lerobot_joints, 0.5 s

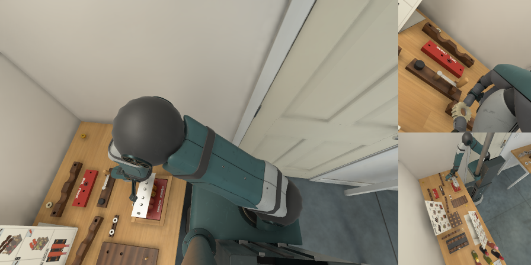R joints -78 43 123 -24 0, 144 490 162, 0 1 -100, 20 98 1, 10, tips 17 29 107, 18 63 108, 6 45 63. Torso joints 798. Base. Head 4 64. Camera 2 177 929, 44 3 -90, 6 -100 0
{"j1.pos": -78.5, "j2.pos": 43.1, "j3.pos": 122.9, "j4.pos": -23.7, "j5.pos": -0.3, "grip.pos": 10, "thumb_x.pos": 17.5, "thumb_y.pos": 29.0, "thumb_z.pos": 106.7, "index_x.pos": 17.8, "index_y.pos": 63.2, "index_z.pos": 108.2, "middle_x.pos": 6.2, "middle_y.pos": 44.5, "middle_z.pos": 62.8, "t1.pos": 798.4, "forward.pos": 0.0, "left.pos": 0.0, "turn_left.pos": 0.0, "pan.pos": 3.7, "tilt.pos": 63.6}

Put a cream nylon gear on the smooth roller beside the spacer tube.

{"j1.pos": -88.0, "j2.pos": 32.5, "j3.pos": 138.3, "j4.pos": -28.1, "j5.pos": 0.1, "grip.pos": 0, "thumb_x.pos": 17.3, "thumb_y.pos": 32.1, "thumb_z.pos": 104.7, "index_x.pos": 18.9, "index_y.pos": 56.5, "index_z.pos": 105.3, "middle_x.pos": 6.2, "middle_y.pos": 44.6, "middle_z.pos": 62.7, "t1.pos": 798.4, "forward.pos": -0.2, "left.pos": 0.0, "turn_left.pos": 0.0, "pan.pos": 3.7, "tilt.pos": 63.6}
